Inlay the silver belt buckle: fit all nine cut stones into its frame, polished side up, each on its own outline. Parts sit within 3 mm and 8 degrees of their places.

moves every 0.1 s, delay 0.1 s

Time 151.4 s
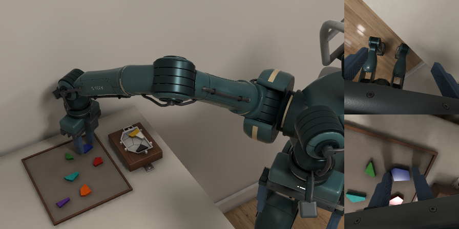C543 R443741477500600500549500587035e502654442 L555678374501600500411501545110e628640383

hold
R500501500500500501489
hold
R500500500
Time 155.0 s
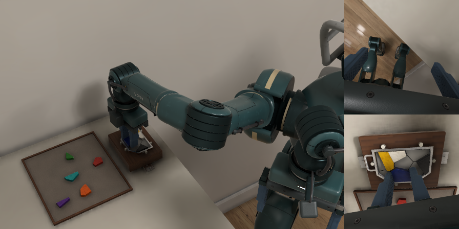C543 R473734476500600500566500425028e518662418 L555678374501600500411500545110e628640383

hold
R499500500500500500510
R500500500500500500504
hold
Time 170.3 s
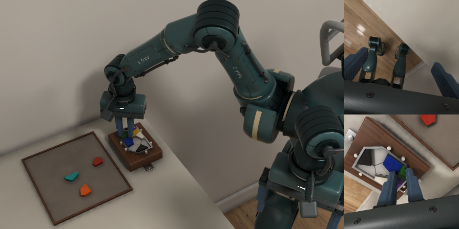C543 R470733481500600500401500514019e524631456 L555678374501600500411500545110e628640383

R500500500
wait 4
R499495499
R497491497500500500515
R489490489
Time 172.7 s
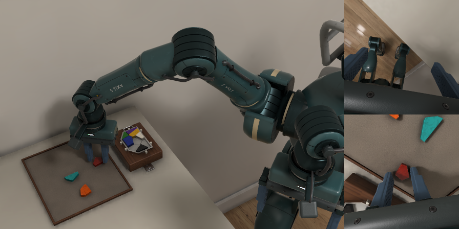C543 R453740464500600500401500515030e512641448 L555678374501600500411500545110e628640383

hold
hold
R500500500500499500489
hold
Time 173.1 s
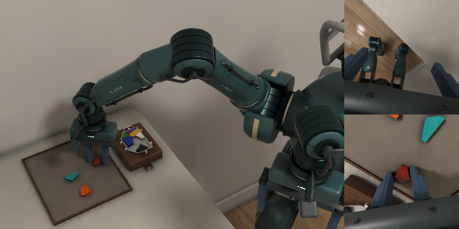C543 R453740464500600500401500514025e512642448 L555678374501600500411500545110e628640383

hold
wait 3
R500497500500502500500
R500494500500505500500
R500488500500513500500
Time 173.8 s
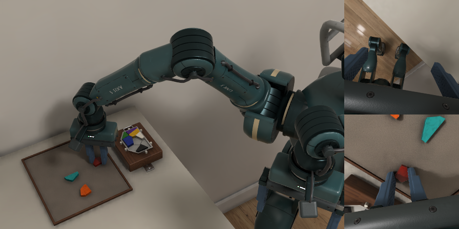C543 R453740464500600500401500516022e512641447 L555678374501600500411501545110e628640383

R502484501500523500500
R508480504500534500500
R515479507500542500500
R521483510500545500500
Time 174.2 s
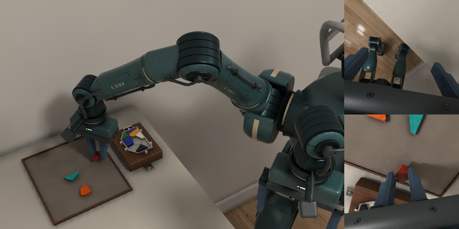C543 R455733465500600500414500552022e518640441 L555678374501600500411501545110e628640383

R525489512500546500500
R528495513500546500500
R528498513500547499500
R528500513500547499500
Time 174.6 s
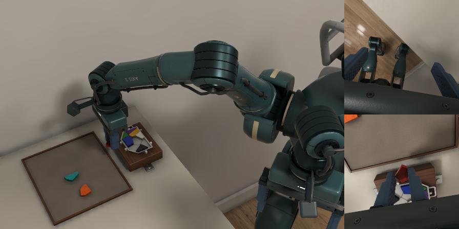C543 R466728470499600499465500594022e524642433 L555678374501600500411501545110e628640383

R527501513501546499500
R523502511501543500500
R518502509500539500500
R510504505500529500500
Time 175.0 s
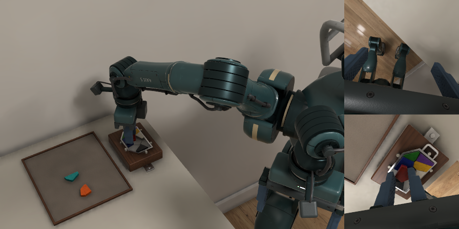C543 R476729475500600500529500596022e526646426 L555678374501600500411501545110e628640383

R504505503500519499500
R501504501500509499500e498502499
Re500498502
hold
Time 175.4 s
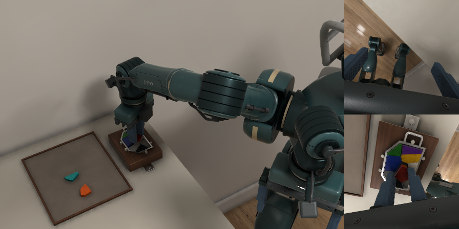C543 R478731476500600499552500586022e525648425 L555678374501600500411501545110e628640383

hold
hold
R500501500
R500503500500500501500
R500505500
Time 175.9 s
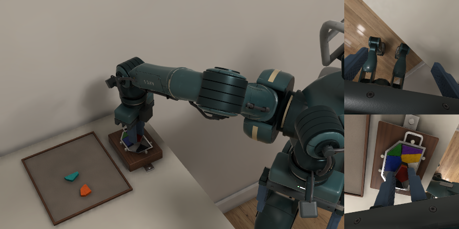C543 R478731476500600499551500586022e525648425 L555678374501600500411500545110e628640383

R500505500
R500504500
hold
R499500501
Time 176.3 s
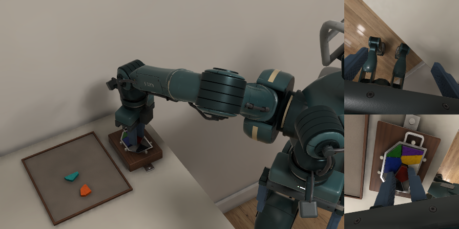C543 R478733476500600499551501586022e525648425 L555678374501600500411501545110e628640383

R498500502
hold
R500500501500500500510
R500500500500500500504
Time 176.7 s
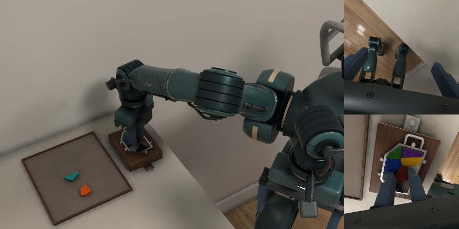C543 R477733477500600499551501586022e524648425 L555678374501600500411501545110e628640383

R500500500
hold
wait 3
R499496499500499500500
R497491498500497500500
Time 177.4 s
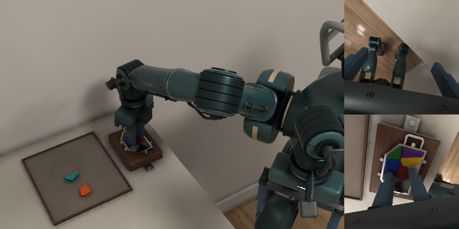C543 R478733477500600499551501586026e524648425 L555678374501600500411501545110e628640383

R488490492500491500500
R477492485500484500503
R465495477500477500500
R458496472500472500500
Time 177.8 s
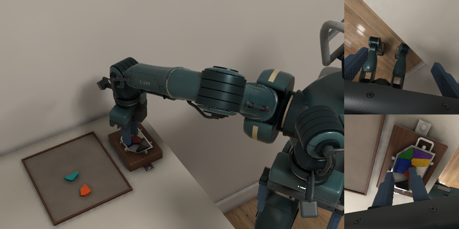C543 R471729472500600500536500593029e523648426 L555678374501600500411500545110e628640383

R455498470500469500500
R453500469500468500500
R454503469500469500500
R456506471500469501500
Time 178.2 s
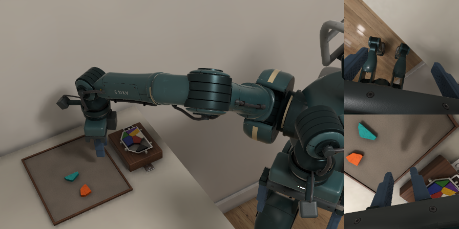C543 R452728460500600500492500600029e515652429 L555678374501600500411500545110e628640383

R465513477500470501500
R476518484499473501500
R487517491499480500500
R495512497500488500500
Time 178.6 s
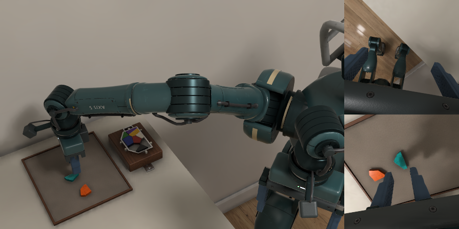C543 R439734451500600500453500588029e508657432 L555678374501600500411500545110e628640383

R499507500
R500503500500498501500
hold
hold
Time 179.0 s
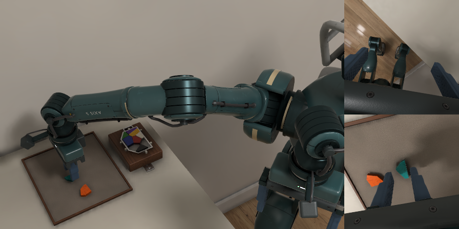C543 R438736451500600500446500584029e507657432 L555678374501600500411500545110e628640383

R500503500500500500496
R499507501500499500500
R500510501
R500509500
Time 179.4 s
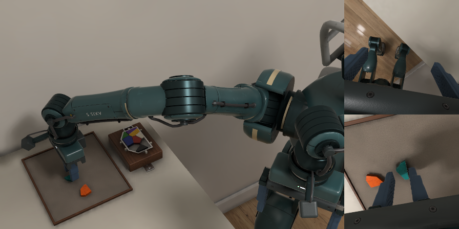C543 R438738451499600500445500583025e506658432 L555678374501600500411500545110e628640383

R500505500
R500502500
R500501500
R500501500500500499489
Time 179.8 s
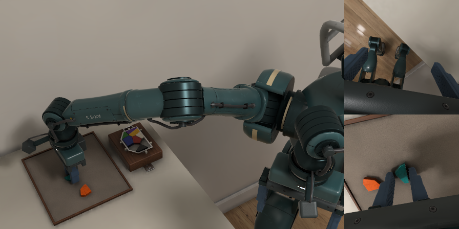C543 R438740451499600500445500583025e506659432 L555678374501600500411501545110e628640383

R500500500
hold
hold
hold
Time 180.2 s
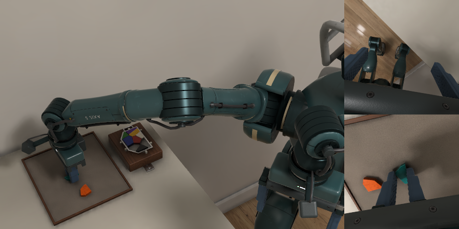C543 R438740451500600500445500583018e506659432 L555678374501600500411501545110e628640383

hold
R500495500500501500500
R501489501500504501500
R508481504500513501500e510487500
R517476509500523500500e516484497
R531477516500533500500
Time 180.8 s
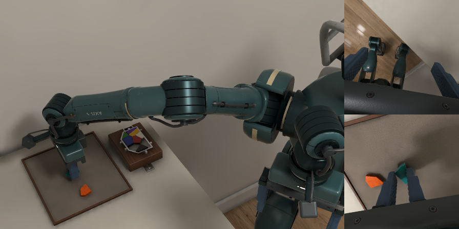C543 R440735452499600500456500590018e510654431 L555678374501600500411501545110e628640383

R544483522500541500500
R552490526500544499500
R554495528500545499500
R554499528500545499500
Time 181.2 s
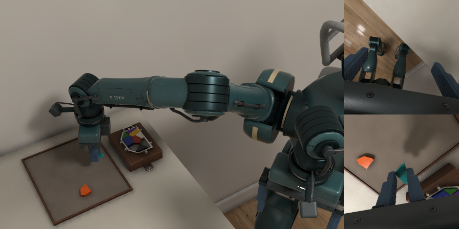C543 R459728461500600500513500599018e522650425 L555678374501600500411501545110e628640383

R552500527500545499500
R545502523500542499500
R536503519501538499500e509505490
R524505512501529499500
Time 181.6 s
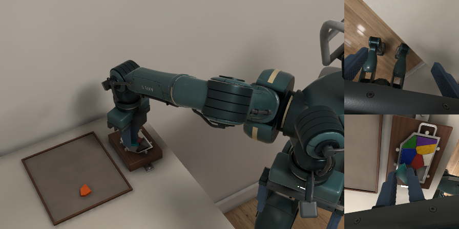C543 R479729471500600499569501572018e529650420 L555678374501600500411501545110e628640383

R512505507500518500500
R504504503500509500500
hold
hold
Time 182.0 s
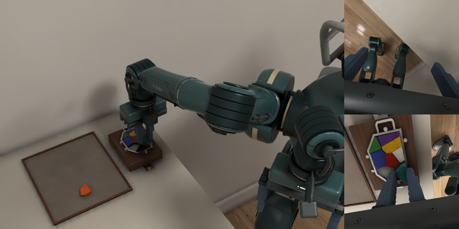C543 R484730474500600499584500554018e529652419 L555678374501600500411501545110e628640383

R500500500
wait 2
R500502500500501500500
R500504500500502500500
R500504500500502500500
